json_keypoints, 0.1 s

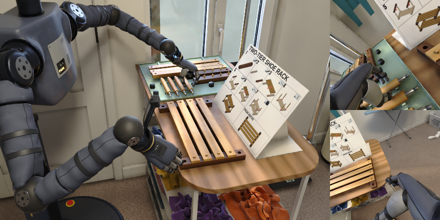R 481 -202 164, -19 73 -65, 89 -15 -43, 96, tips 15 -12 123, 21 106 124, 4 106 125, -13 107 122, -28 104 102. L 527 457 30, 0 -1 -100, -93 -36 0, 26, tips 15 -26 124, 23 -67 125, 6 -67 125, -10 -40 66, -22 -39 59. Base. Camera 587 -968 806, -10 83 -55, 99 12 -1
{"right": {"points": [504.2, -290.2, 242.3, 429.5, -193.5, 189.0, 532.6, -211.0, 138.9], "thumb": [15.0, -12.1, 123.1], "index": [21.1, 105.7, 124.2], "middle": [4.0, 106.3, 125.3], "ring": [-12.5, 106.7, 121.6], "little": [-28.1, 104.4, 102.2]}, "left": {"points": [526.9, 458.1, 149.6, 505.6, 448.8, 29.6, 548.5, 465.5, 29.5], "thumb": [15.0, -26.2, 124.1], "index": [23.4, -67.0, 125.4], "middle": [6.0, -67.5, 125.2], "ring": [-9.7, -40.1, 66.1], "little": [-21.5, -39.4, 59.4]}, "base": [0.0, 0.0, 0.000]}

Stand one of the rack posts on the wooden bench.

{"right": {"points": [504.2, -290.4, 242.3, 429.4, -193.7, 189.1, 532.6, -211.2, 139.0], "thumb": [14.9, -12.0, 123.1]}, "left": {"points": [526.7, 457.9, 141.3, 505.5, 448.5, 21.3, 548.7, 465.4, 21.3], "thumb": [15.4, -25.7, 124.3], "index": [23.5, -67.2, 125.4], "middle": [5.9, -67.6, 125.3], "ring": [-9.8, -40.1, 66.2], "little": [-21.1, -39.5, 59.7]}, "base": [-0.3, 0.0, 0.000]}
